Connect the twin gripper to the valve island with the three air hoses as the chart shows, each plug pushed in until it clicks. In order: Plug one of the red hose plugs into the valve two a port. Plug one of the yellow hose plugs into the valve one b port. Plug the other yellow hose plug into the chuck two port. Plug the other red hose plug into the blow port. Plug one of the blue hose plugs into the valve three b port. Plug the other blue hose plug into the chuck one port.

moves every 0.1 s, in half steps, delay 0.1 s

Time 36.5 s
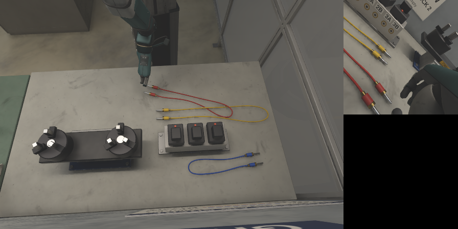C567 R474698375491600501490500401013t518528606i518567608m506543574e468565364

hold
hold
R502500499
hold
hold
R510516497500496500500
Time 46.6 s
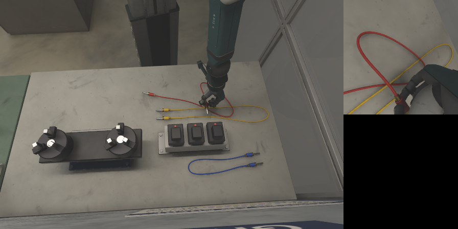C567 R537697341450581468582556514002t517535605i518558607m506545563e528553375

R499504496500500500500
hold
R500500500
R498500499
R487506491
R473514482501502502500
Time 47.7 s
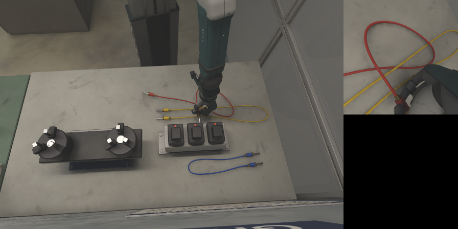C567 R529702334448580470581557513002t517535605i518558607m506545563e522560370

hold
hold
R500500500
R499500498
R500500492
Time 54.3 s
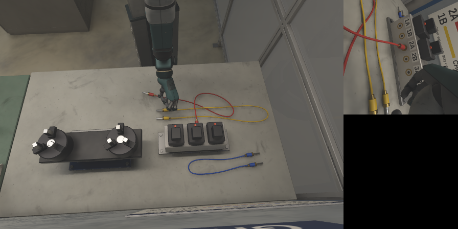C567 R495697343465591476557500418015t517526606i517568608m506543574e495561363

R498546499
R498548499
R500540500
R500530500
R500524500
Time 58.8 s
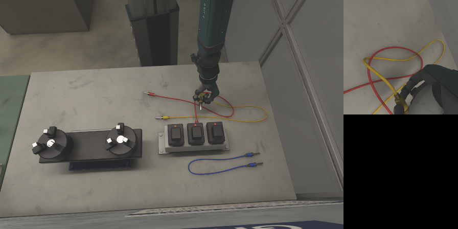C567 R532691344452580465584553506002t517535605i520558607m507545563e524546375

R523542467508484508500
R509544465505492505500
R505538470
R503528479501500502500
R501514489t503518490i503483490
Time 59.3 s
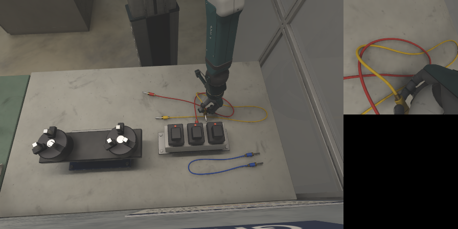C567 R536702336451580464580557518002t517535606i518558607m507545563e526559372

R501504496500500500500t503516491i503485491
Rt503512494i502488494m500500499
Rt502509496i500492496
Ri501492496
R501498496498506499500
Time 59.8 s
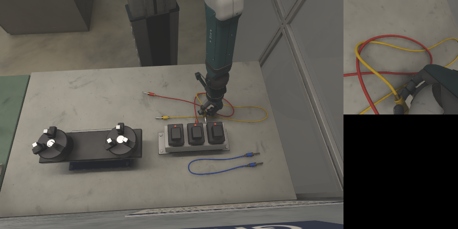C567 R536703335451580465580557519003t517534606i518558607m507545562e526561372

R503498489497510497500
R503500487497510497500
R502500485497508497500
R502500485
R502500483
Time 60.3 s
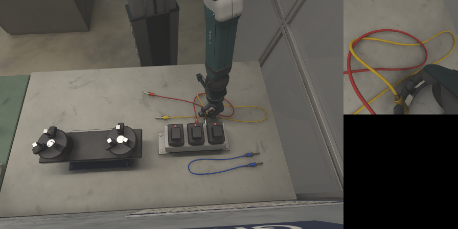C567 R537703331451580466582556511003t517534606i519558607m507545562e526562371

R500500484
R500498485498498499500
R499498490491494496500m500500501
R500498494484490496500t503510495i502490495
R500498492484490496500t503512494i502488494
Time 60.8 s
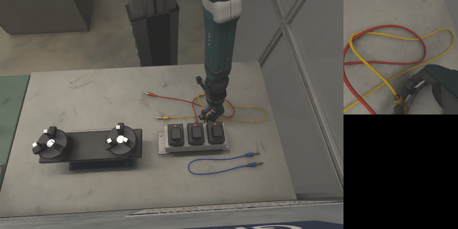C567 R537703328452579461583555511003t517534606i519558607m507545562e525562371

R501498487487492497500t503515492i502487492
R500498485t502517491i501485491
R501498481t502518490i502483490
R501500479t503520488i503482488
R502498477i503482488
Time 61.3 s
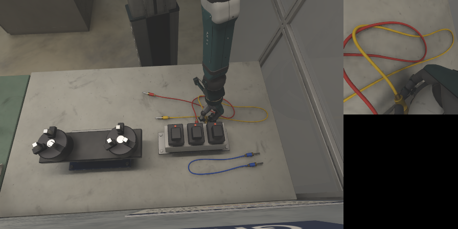C567 R537703326456577454583555512002t518535606i519558607m507545563e525562371

R503498472
R503498470i503482489
R502496468
R503498472
R503496481
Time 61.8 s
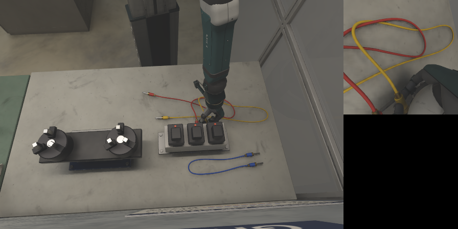C567 R538703323455577454583555512002t519535605i519558607m507545563e524564370

R502496483498500499500
hold
hold
R503498487
R502498493
R501498498
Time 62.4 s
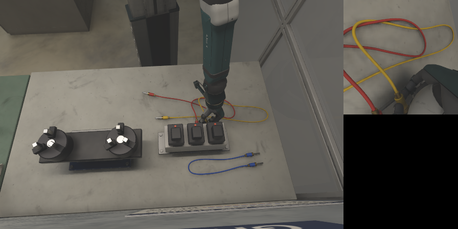C567 R538703323456577453582555512002t519535605i519558607m507545563e524564370

R502498501500498500500
R502498501
hold
hold
R502498501t501510495i502490495
R503498503t500500499i500499500
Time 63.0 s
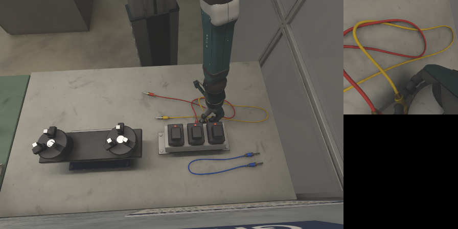C567 R538703323456576453582555513002t519535605i518558608m507545563e524563370

R501500504t500498500i500502500
Rt500496501i499504500
Rt500497499
R499500502
Rt500499499i500501500
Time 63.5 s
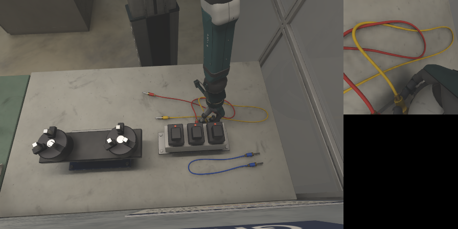C567 R538703324456576453582555513008t518531606i518562608m507545563e524563370

Ri500501500
R500498500t500500501i500501500m500499505
R504492507i500501500m500499506
R508482514500498500500m500500506
R510468522500496500500t499500500m500500506
R508458529500496500500t499496500i499504500m500500505
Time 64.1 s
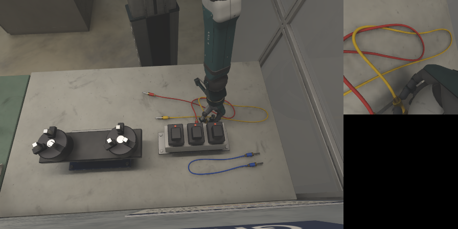C567 R539701325457577453582555513009t518530606i518563608m507544568e525561371

R497444536498500499500m500499505
R481440540497510495500m500500502
R455462526495530487500m500500501
R432488507491550480500
R422500495489558474500
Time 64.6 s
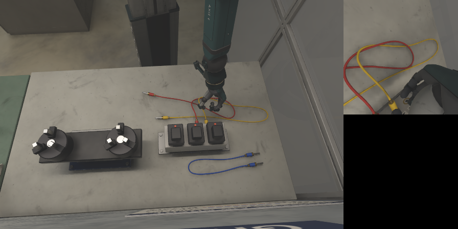C567 R535688334456577454586551504014t517526606i517567608m507544574e524546375

R418502494487558474500
R418504496487558472500
R419504498487558472500
R419504498487556472500
R420504496485552473500
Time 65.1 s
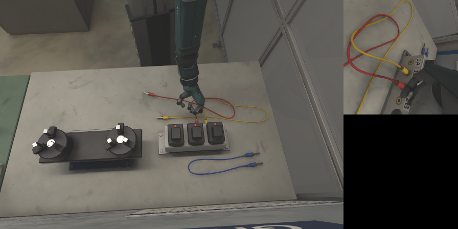C567 R514689334456585470583526451015t517526606i517567608m507544574e510547369

R427512496485546475500
R436522500488540478500
R450532498492530484500
R465536499494520491500
R479526499495510497500
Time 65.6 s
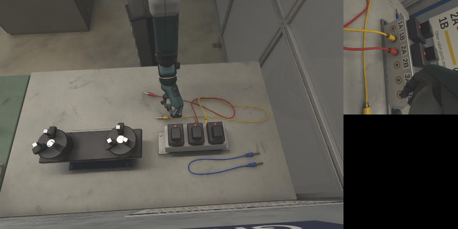C567 R498694334464590476560502420015t517526606i517567608m507544574e497555364

hold
R498500501500500500500
hold
R498502501
R498518501
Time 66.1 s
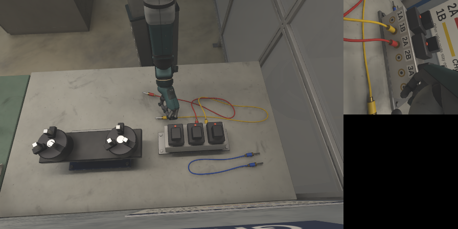C567 R495697334465591476556500417015t517526606i517567608m507544574e495559363

R496536501500500500500
R494546502
R494546502500502500500
R496540501
R498530501
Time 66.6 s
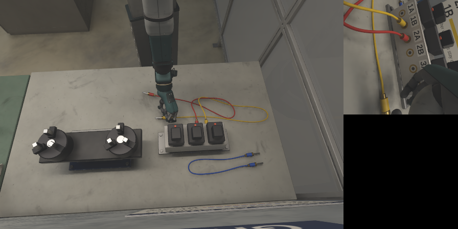C567 R494706334465591477555500417015t517526606i517567608m507544574e494568362

R500524500
R500522500
R500520500
R500516500
R500508500
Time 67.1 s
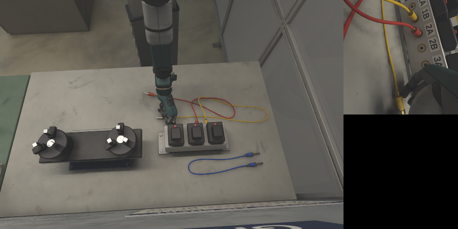C567 R493713334465591477555500417015t517526606i517567608m507544574e494576361

R501506502
Rt500505501i500496501
hold
Rt501504500
Rt501502500i501496501
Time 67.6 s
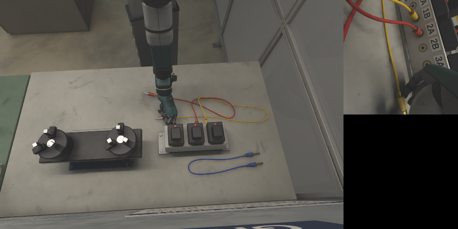C567 R494713334465591476555499416010t517529606i518565607m507544574e494576361

Rt501502500i501496501
Rt500498500i500496501
Rt500501499i500498499
Rt501509495i501491495m500500498
Rt502518491i503485491m500500497
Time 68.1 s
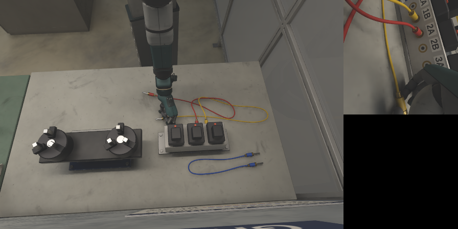C567 R494713334465591476555499417008t517530606i518561607m507544574e494576361

Rt503518491i503485492m500500497
Rt503519491i502485493m500500497
Rm500500497
Rm500500497
Ri501484492m500500497
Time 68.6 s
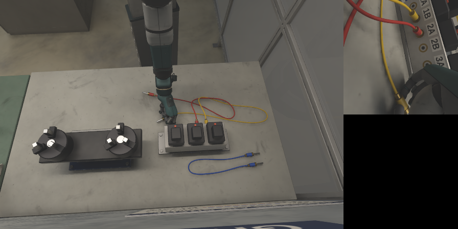C567 R494713334465591476555499416002t517535605i521558605m507544569e494576361

Rm500500497
R498504501
R496490499t504518489m500500497
R496472499
R498452499t504516490i503485492m500501497
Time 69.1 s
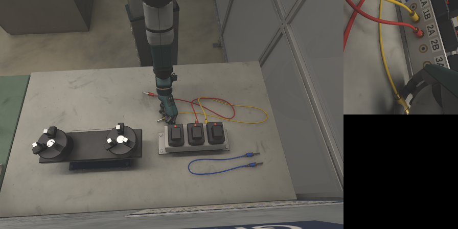C567 R494713334465591477555500417002t517535606i519559607m507544565e494575361

R498440501t503512493i502489494
R490438503501498504500t502508495i501492496m500501498
R480440501503494510500t502507496i501494497
R453456502507488521500t502509495i501492496
R425474505512480532500i501493497
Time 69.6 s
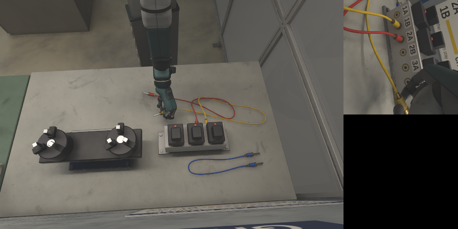C567 R492698334462590476557502418003t518534606i518559607m507545562e493560363

R403488507516474539500t501507496m500500501
R387494509521470542500t502510495i502491496
R380494508525466541500t502512494i502490495
R377494511527464541500t502514492i502488493
R374494510528462536500t502516491i502486492
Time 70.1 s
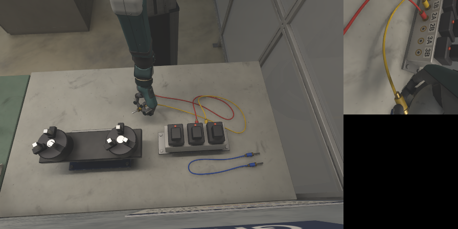C567 R465693336439576477569537438003t518534606i519559607m507545563e476552365

R375494512529462532500t502517490i503485491
R375492512528462528500t502518489i503484491
R381494510526462522500t503520489i501482490
R398500504525464518500i502482490
R420510494522468513500
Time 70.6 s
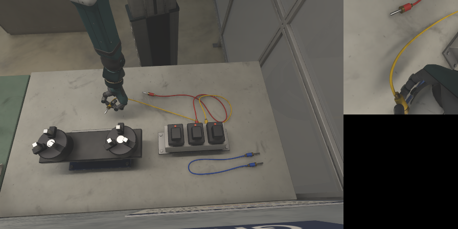C567 R433691338428563470570568477002t517535605i520558607m507545563e457550371

R451524478515472509500
R479536466510474506500
R493534467507480504500
R499526471505486503500t504518489i503484490
R502514483t504517490i503484491
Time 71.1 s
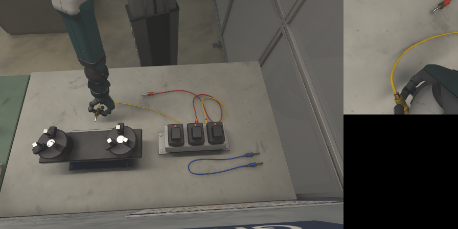C567 R422698332433562460566575505002t517535606i518558607m507545563e451558371

Rt503513493i502488494m500500499
R502500499500500500500t503509496i501491496
Rt502509496i501492496
hold
R494502500502500499500
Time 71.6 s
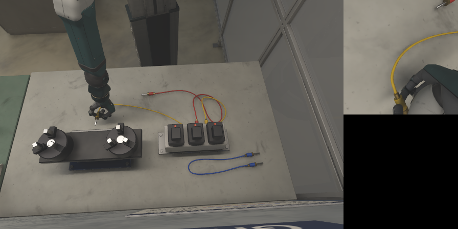C567 R422699330434562459566575507003t518534606i519558607m507545562e451560371

R480504493506498498500
R465506486510494499500
R456510482512494499500
R458510482512494497500
R463508485510494497500
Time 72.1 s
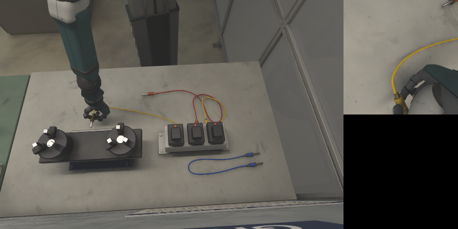C567 R417701328435565460566574513003t518534606i519559608m507545562e448564371

R473504491508496498500
R486502495
hold
hold
R502498493499498502500
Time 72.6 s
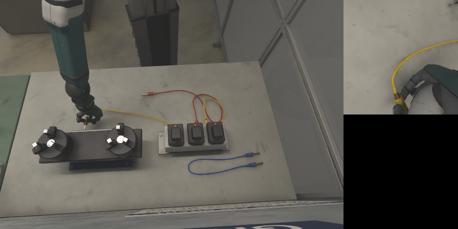C567 R410703325438569463567572521003t518534606i519559608m507545562e446568372

R502498485497496503500
R501500481
R502500483
R502500485498498501500
R503500487497496503500
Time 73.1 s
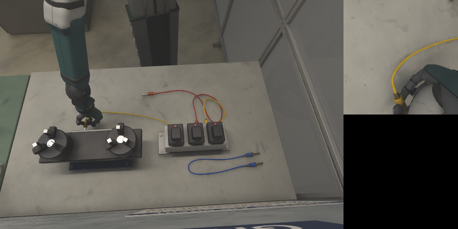C567 R410702321438568461566573521003t518534606i519559608m507545562e447569372

R501500489493492506500
R499498490490488509500t502511495i501490495m500500501
R498498486491492506500t502513493i502489494
R497498480t501515492i502487493
R496498478t502517491i503485492
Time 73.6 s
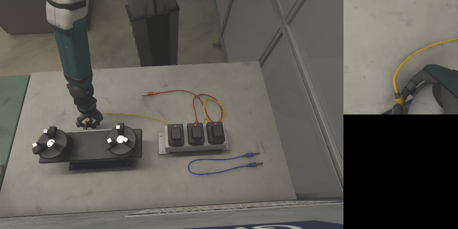C567 R410702319437562453561577521003t519534606i519558607m507545562e448569371

R497498480t501518490i501483490
R496498476t501520488i501481488
R494498470i503482489
R495496466t500519488
R498496468t500519489
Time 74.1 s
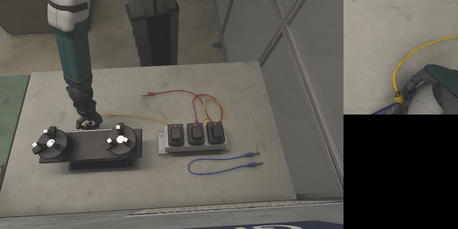C567 R410702316438562453561577521002t521536605i518559607m507545563e448571371

R498496478500500500500
R495496483
hold
hold
R496498486
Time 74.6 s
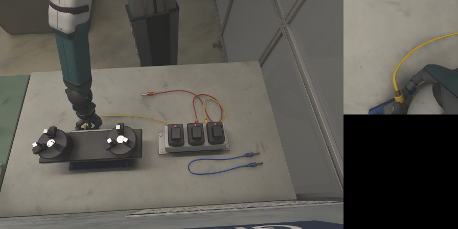C567 R411702314438563453561576521001t521536605i519559607m507545563e449572371

R496498491
R497496495498502501500
R496496499
hold
R497498497
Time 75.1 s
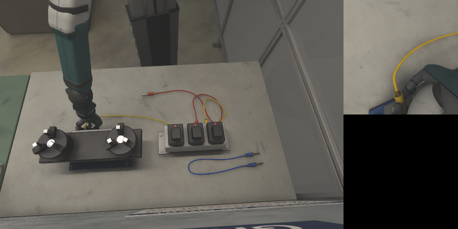C567 R411702314438562453561577520001t520536605i518559607m507545563e449572371

hold
hold
R498498499t500510495i502490495
Rt501500500i500499500
R498498501t501498500i500502500
Rt501495502i500503500
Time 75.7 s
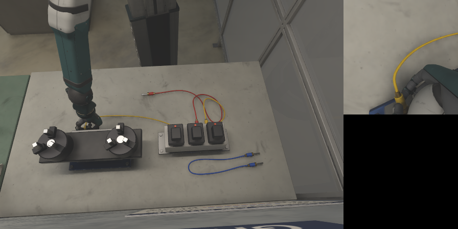C567 R410702314438562453561577520003t520535606i518560608m507545563e448571371

Rt500496500i500503500
Rt500498500
hold
hold
R506492509
R515482517
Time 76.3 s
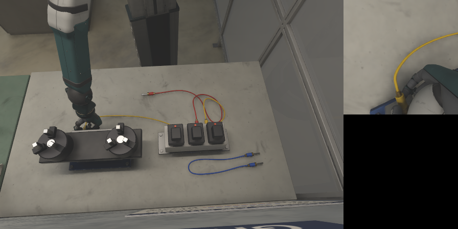C567 R410702314437562453561577520008t520531606i518563608m507545563e448571371

R517468525
R517456533500502500500t499498500i499501500m500499502
R520448544498510499500t498498500m500498506
R528448553493520496500t498497500i500502500m500498507
R555470554483538492500i500501500m500499507
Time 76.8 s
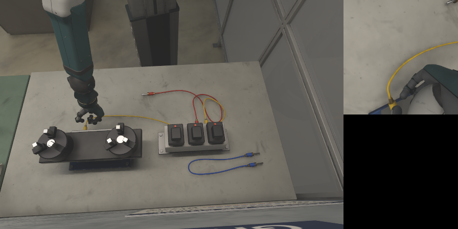C567 R415693322436562454562577517009t519530606i518564608m507544565e449558372

R580496552476552486500m500500506
R591510549470558481500
R593510548469558477500
R594508550470556473500
R594508550470554471500m500500501
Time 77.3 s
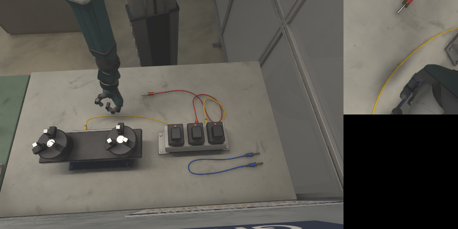C567 R434690337428563472569566470011t518528606i518565608m507543573e458549371

R591510549469552467500
R591508549470552464500
R589508549471548460500
R587510550471544460500
R578518546473536461500
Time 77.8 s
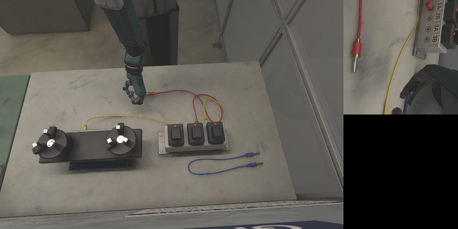C567 R459693351440579486557530423011t518528606i518565608m507543574e469553366

R569528542479530466500
R554538533485520473500
R539538523491512482500
R521524511496504491500
hold
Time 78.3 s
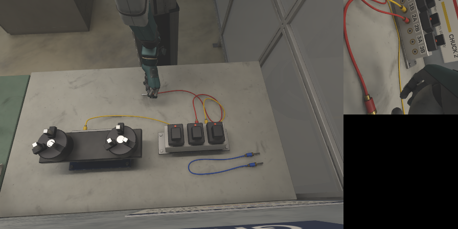C567 R476700361460590484540501408011t518528606i518565608m507543574e478569362

hold
hold
hold
R498518509500502500500
R496534516
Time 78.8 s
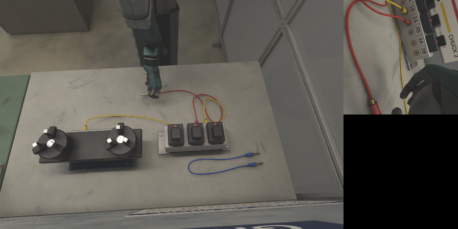C567 R477702362461591483540500408011t518528606i518565608m507543574e479570362

R495538514500502500500
R496532509
R500528506
R501524502
R501522502
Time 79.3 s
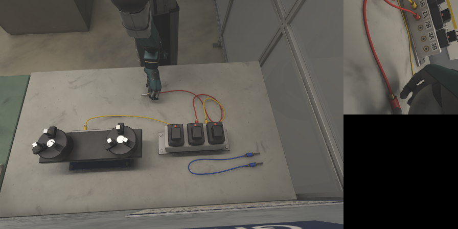C567 R476711365461591483539500408011t518528606i518565608m507543574e478580362

R500518500
hold
Ri500501501
Rt500504501i501496501
Ri500496501
hold
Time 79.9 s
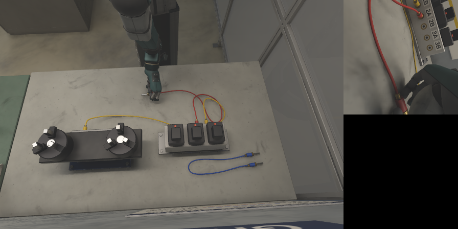C567 R476713364461591483539500408010t518529606i518565607m507543574e478584362

R499506502t500503500i500496501
Ri500496501
Rt500498500
Rt501504498i501495498m500500499
Rt502513493i502488493m500500497
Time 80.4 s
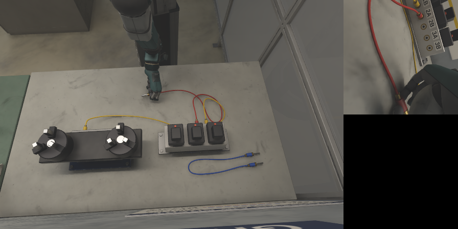C567 R476713364461591483539499408005t517532606i518560607m507543574e478583362

Rt503520489i504484489
Rt503518490i503485491m500500497
Rt503519490i504483491m500500497
Rm500500497
Rm500500497
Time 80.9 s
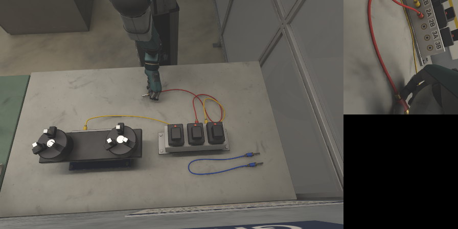C567 R476714365461591483539500408002t518535605i519559606m507543570e478584362

Rm500500497
hold
R498496501m500500497
R498482501
R498462499t502517490i503484490m500500497
R498444501t502513493i503487493
